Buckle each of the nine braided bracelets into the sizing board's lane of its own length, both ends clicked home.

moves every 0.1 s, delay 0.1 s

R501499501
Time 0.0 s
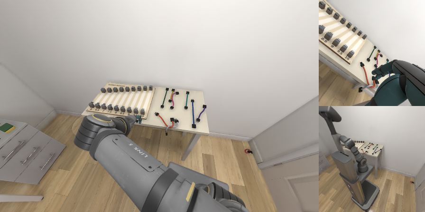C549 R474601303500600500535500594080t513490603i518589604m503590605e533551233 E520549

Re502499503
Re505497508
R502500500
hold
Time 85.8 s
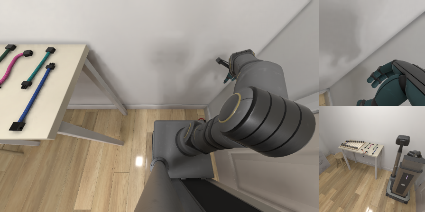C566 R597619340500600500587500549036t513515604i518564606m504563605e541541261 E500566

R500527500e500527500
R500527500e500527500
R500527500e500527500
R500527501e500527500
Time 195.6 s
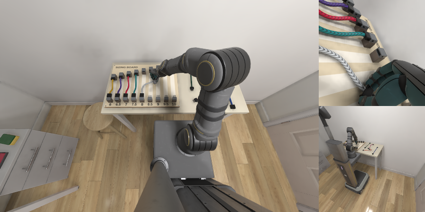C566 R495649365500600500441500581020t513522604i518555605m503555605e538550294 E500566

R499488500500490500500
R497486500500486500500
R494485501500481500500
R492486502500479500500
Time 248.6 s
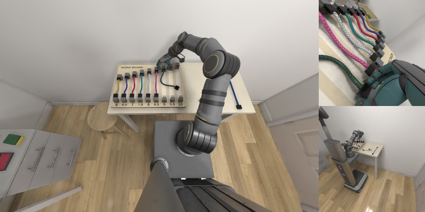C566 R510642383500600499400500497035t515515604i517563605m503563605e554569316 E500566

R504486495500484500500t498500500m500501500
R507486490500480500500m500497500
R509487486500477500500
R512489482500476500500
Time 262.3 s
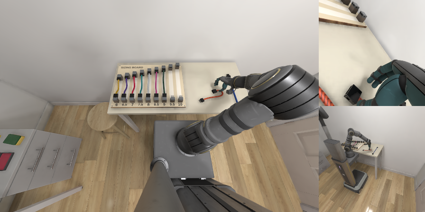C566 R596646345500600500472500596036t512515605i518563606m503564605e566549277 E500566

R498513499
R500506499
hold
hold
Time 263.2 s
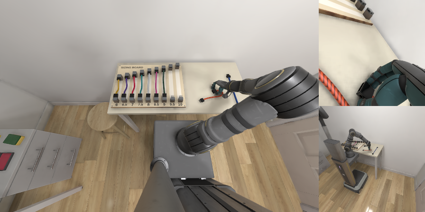C566 R595652344500600500470500596031t512517605i518562606m503561605e569550278 E500566

Rt500505500i500493500m500495500
Rt500503500i500493500m500495500
Rt500505499i500495499m500499500
Rt501513496i500492497m501497498
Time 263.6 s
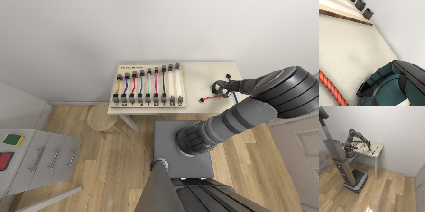C566 R595652344500600500470499596023t512520605i518556606m503556606e569550278 E500566

Rt502520493i499488495m501495497
Rt502520493i499487495
Rt502520494i499486496m500493498
hold
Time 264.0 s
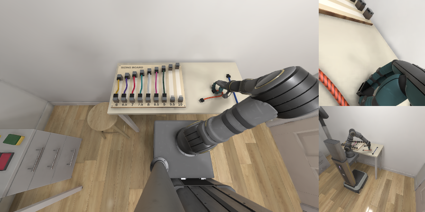C566 R595652344500600500470500595021t513522604i518555605m504556605e569550278 E500566

hold
hold
R499495502499499500500
R497488504
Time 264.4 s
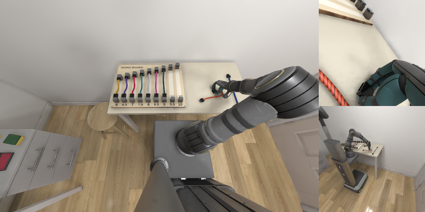C566 R595652344500600500470500595020t513522604i518555606m503556605e569550278 E500566

R492476510500496500500
R486467517500493500500
R480458524500489500500
R475453528500486500500
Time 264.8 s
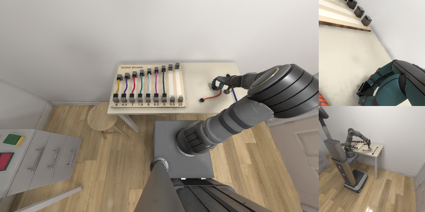C566 R592644348500600500465500594020t513522604i518555606m503556605e565549278 E500566

R472450529500483500500
R471449529500481500500
R470449529500480500500
R469450528500480501500
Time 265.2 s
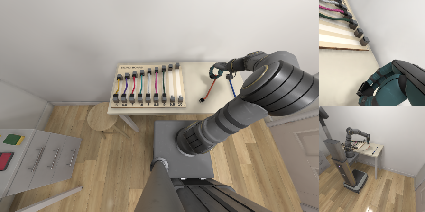C566 R583627358500600500447500585020t513522604i518555606m503556605e560547278 E500566

R468450526500482501500
R468451524500484501500
R470454520500487500500
R475461516500489500500
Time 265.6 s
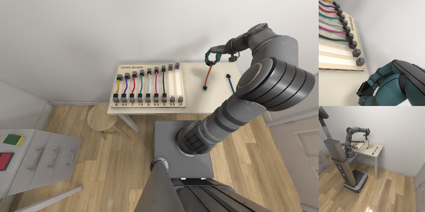C566 R572610366500600500431500572020t513522604i518555606m503556605e558547281 E500566

R482471511500492500500
R488481507500495500500
R494490503500497500500
hold
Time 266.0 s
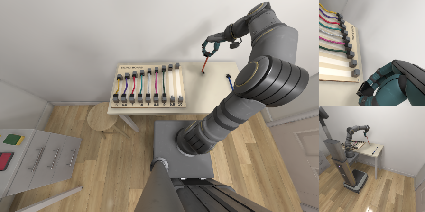C566 R566601370500600500425500566020t513522604i518555606m503556605e558548283 E500566

R496499498500499501500
R491500493500498501500
R480501485500496501500
R469504477500493500500
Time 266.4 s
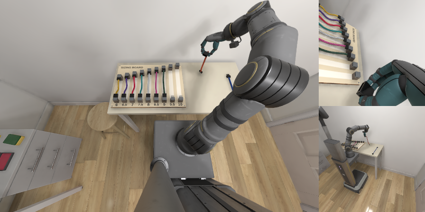C566 R563600369500600500423500564020t513522604i518555606m503556605e557547283 E500566

R460509470500489500500
R455514466500486500500
R454520465500483501500
R454526465500481501500
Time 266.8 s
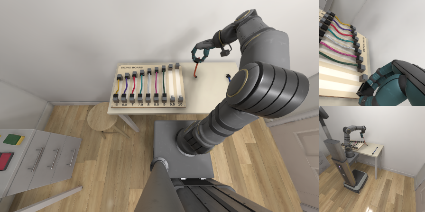C566 R550603359500600500415500553020t513522604i518555606m503556605e549544276 E500566

R457532466500480501500
R461537468500479500500
R465542470499479500500
R468546473499479500500
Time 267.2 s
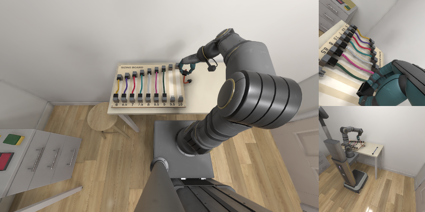C566 R535614347499600500405499532020t513522604i518555606m503556605e542543271 E500566

R472550475499480501500
R476552477500481501500
R482549481500485501500
R488543485500488500500
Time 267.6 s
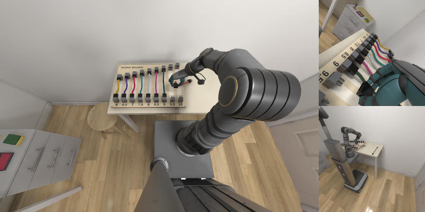C566 R526631339499600500400499509020t513522604i518555606m503556605e544543273 E500566

R493531490500493500500
R496521494500496500500
R498511497
R499504499500499500500
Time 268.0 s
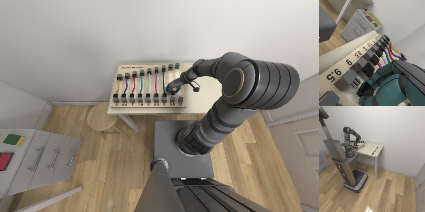C566 R523642335499600499400499501020t513522604i518555606m503556605e548545279 E500566

hold
hold
R501500498t502522493i500484494m500492497
R501500494501501501500t503526491i499482493m500491496
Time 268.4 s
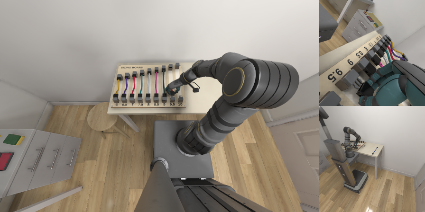C566 R523643335499600499400499500020t513522604i518555606m503556605e549545280 E500566

R501500490t503526490i499481493
R501499488t503527490i499482493
R502499489500502500500
R503500489500503500500
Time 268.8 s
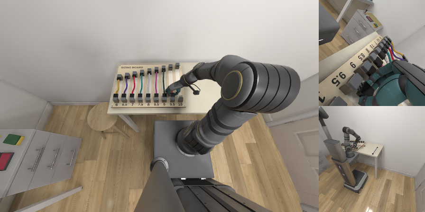C566 R523643332498600501400498500020t513522604i518554606m503555605e547544277 E500566

R503500489500504500500
R503500487500504500500
R504500486499504500500
R504500487499503500500t509525491i498480493m501489496
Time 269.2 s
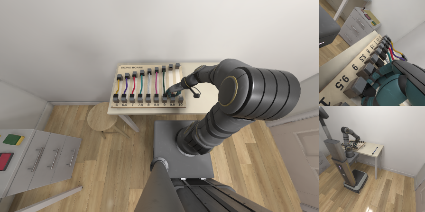C566 R523643329498600501400498506020t508524604i519556606m503557605e544543273 E500566

R504500489t507525490m501489496
hold
hold
hold
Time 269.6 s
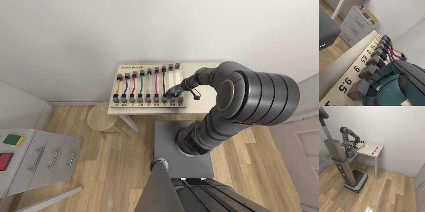C566 R524643327498600501400498508020t507525603i516557606m503559606e542543271 E500566

R501500497
R500500500
R499499502
R499499504
R499500504
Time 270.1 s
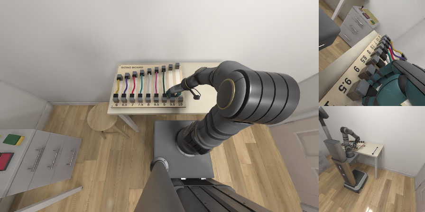C566 R523643327498600501400498508020t507525603i516557606m503558606e543543272 E500566

hold
hold
Rt503519494i501487495m500493497
Rt503518495m500493498
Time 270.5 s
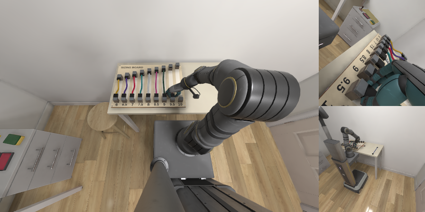C566 R523643329498600501400498507019t510523604i516554606m503557605e543543273 E500566

Rt503519494
Ri500487496
Rt501510498i500493498m500497499
Rt500501500i499500500m500500499
Rt500499500i500501500m500501500
Rt500499500i500502500m500502500
Rt500498500i500502500m500502500
Rt500498500i500502500m500503500
Rt500496500i500503500m500503500
Rt501497500i500503500m500501500
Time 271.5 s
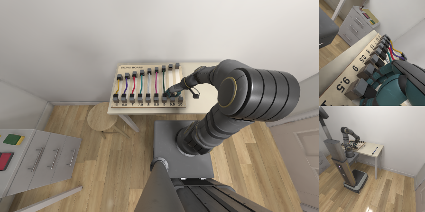C566 R523643329498600501400498508027t509519604i517558606m503560605e543543273 E500566

hold
R500499500t501500500
R501496501500501500500t502497500i500503500m500504500
R502490503500502500500t502498500
R507486511500506500500m500503500
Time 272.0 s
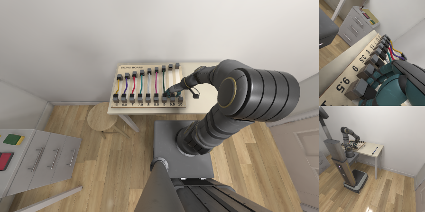C566 R523642329498600501400498508032t510517604i517561606m503561605e543543273 E500566

R515483521500512500500
R523485532500518500500t501500500
R529490538500522500500
R532495542499523500500
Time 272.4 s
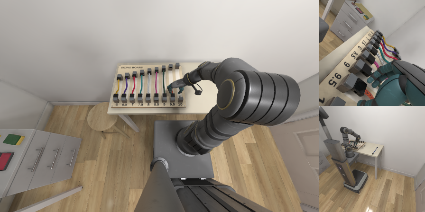C566 R527637334498600501402498519036t512515604i517564606m503564605e543543272 E500566

R534498543499524499500
R535500543500524499500
R537501543500525499500e523507516
R539501542500525500500
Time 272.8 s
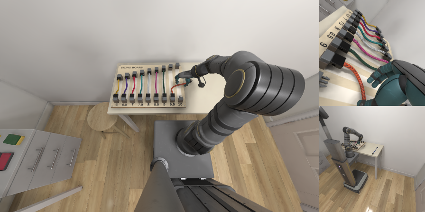C566 R536636347499600500409499542036t513515604i517564606m503564605e549544277 E500566

R541500541500525500500
R541498538501523499500
R540497534500521499500
R535497528500517499500
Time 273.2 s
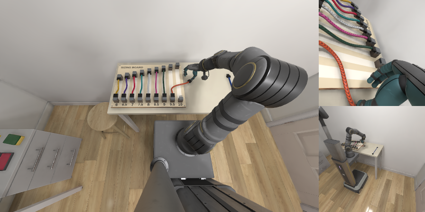C566 R551636362499600500428499569036t513515604i517564606m503564605e557547283 E500566

R527497520500513500500
R516498512
R508499505501504500500
hold
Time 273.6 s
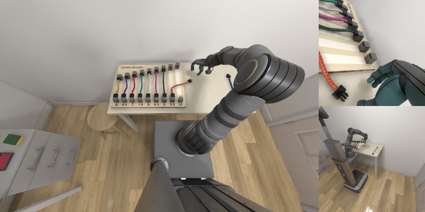C566 R562635370499600500440500580036t513515604i517564606m503564605e560549286 E500566

hold
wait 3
R499499500
hold
hold
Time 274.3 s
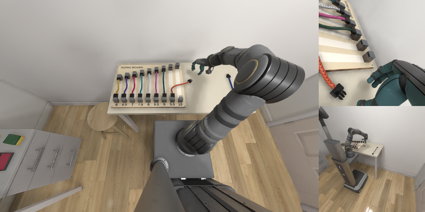C566 R562635371499600501442499581036t513515604i517564606m503564605e560549286 E500566

hold
hold
R498505499
R495510496
R490521492
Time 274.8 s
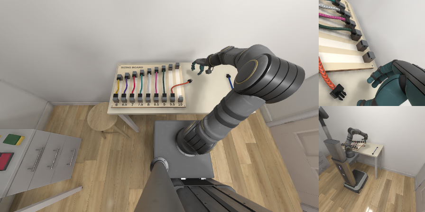C566 R562635370499600501442499581036t513515604i517564606m503564605e560549286 E500566

R486529488499499499500
R485535487
R486534489
R491528492
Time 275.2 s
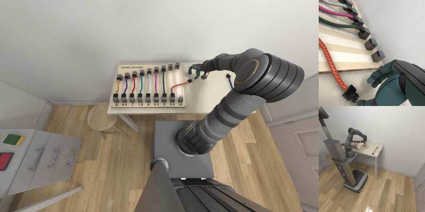C566 R558644367500600500441500581036t513515604i517564606m503564605e561550287 E500566

R496520496
R499511498
hold
R500501500
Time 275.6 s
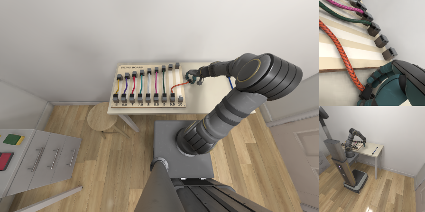C566 R555652365500600500441500581036t513515604i517564606m503564605e564552289 E500566

Rt500503500i500495499m500497500
Rt500505500i500493499m500495500
Rm500495500
Rt500504500i500495500m500495500
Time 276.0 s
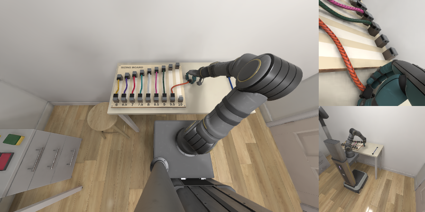C566 R555652365500600500441500581029t513518604i517559605m503561605e564552289 E500566

Rt500504500i500496500m500495500
Ri500496500m500495500
Rt500499500i500501500m500495500
Rt500504499i500498499m500499499
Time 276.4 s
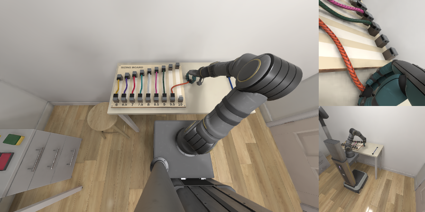C566 R555652365500600500441500581023t513520605i517556605m503556605e564552289 E500566

Rt501512497i500493498m500498499
Rt502520494i500489497m500496498
Ri500489497m500495498
Rt501518495i500488497m500494498
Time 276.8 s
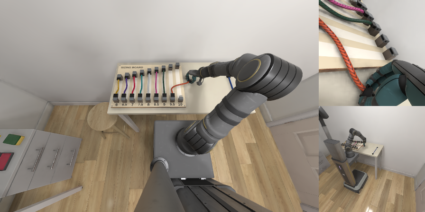C566 R555652365500600500441500581021t513522604i518555605m503556605e564552289 E500566

hold
hold
hold
R500497500500498500500
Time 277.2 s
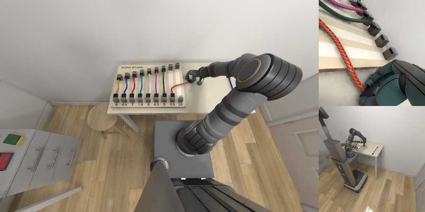C566 R555652365500600500441500581021t512522604i518555605m503556605e564552289 E500566

R499494501500496500500
R498489502500492500500
R496486503500487500500
R493484504500483500500
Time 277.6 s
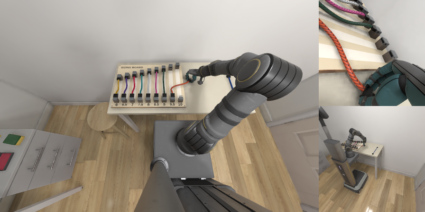C566 R555651365500600500438500578021t512522604i518555605m503556605e564552289 E500566

R489484505500480500500
R484486508500478500500
R479489511500478500500
R475491514500478501500
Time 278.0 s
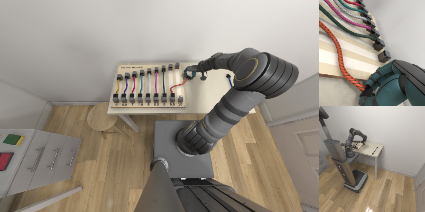C566 R551645367500600500420500560021t512522604i518555605m503556605e563552291 E500566

R471492515500478501500
R467494516500478501500
R465496517500478500500
R463498518500478500500
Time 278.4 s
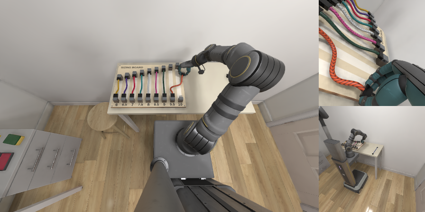C566 R542642372500600500408500540021t512522604i518555605m503556605e563556297 E500566

R462500518500479500500
R464502516500481500500t503518495i499488496
R468502514501484500500
R476502510501488501500
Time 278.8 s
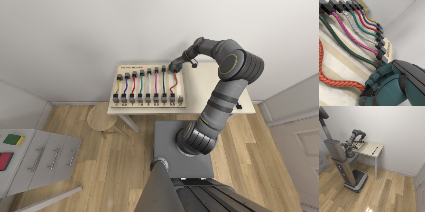C566 R528642378500600500401500513021t513522604i518555605m503556605e561562306 E500566

R484501507501492501500
hold
hold
hold
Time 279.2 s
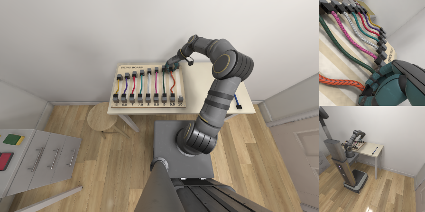C566 R523643381499600500400499504021t513522604i518555605m503556605e560566311 E500566

R500500500500500500500
hold
Rt502521493i499486495m501493498
R500499502500498499500t502525491i499484494m501492497
R500498503500497499500i499483494
R500498506t502526491
R500499509
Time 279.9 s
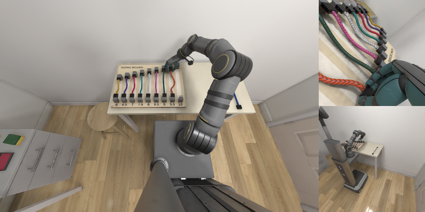C566 R523643381500600501400500503020t513522604i517555605m504555605e559567312 E500566

R501499512500499500500
R501499514500498500500
R502499513500497500500
R502500513500496500500
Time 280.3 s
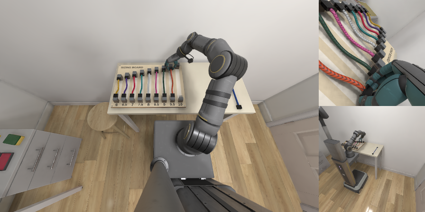C566 R523642385500600500400500500020t513522604i517555605m504555605e558570314 E500566

R503500514501496500500
R504500514501497500500
R504500511501498500500t496524491i499482493
R503500509t497525490i499483493
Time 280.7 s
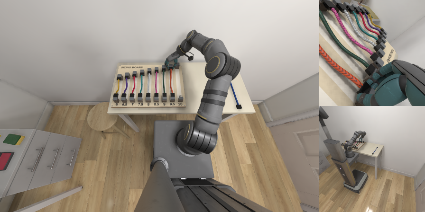C566 R523642388500600500400500495020t519523604i518556606m504556605e558574318 E500566

hold
hold
hold
hold
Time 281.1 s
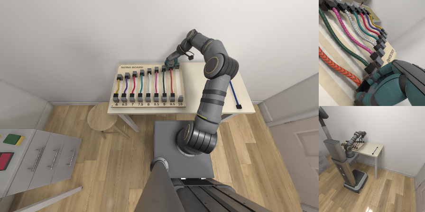C566 R523642388500600500400500494019t520524604i517557605m504556605e557575319 E500566

hold
R501500504
R500500501
R500500499
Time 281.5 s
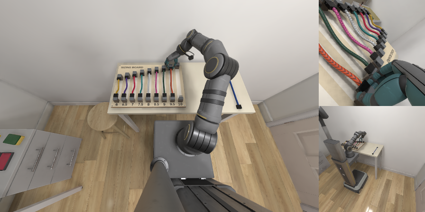C566 R523642388500600500400500494019t521524604i517557605m504556605e557575319 E500566

R499500497
hold
hold
hold
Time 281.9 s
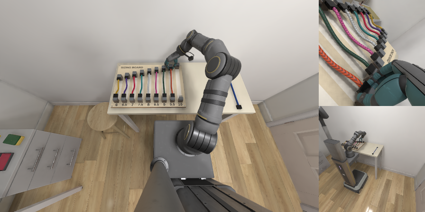C566 R523642387500600501400500494020t518524604i516556605m504556605e558573317 E500566

Rt499519493i501487496m500494498
Rt499507498i500496499m500498499
Rt500499500i500501500m500501500
Rt500499500i499502500m500502500
Rt500499500i500502500m500502500
Rt500499500i500502500m500503500
Rt500498500i500502500
Ri500501500m500503500
R500499499t500497500i500502500m500505500
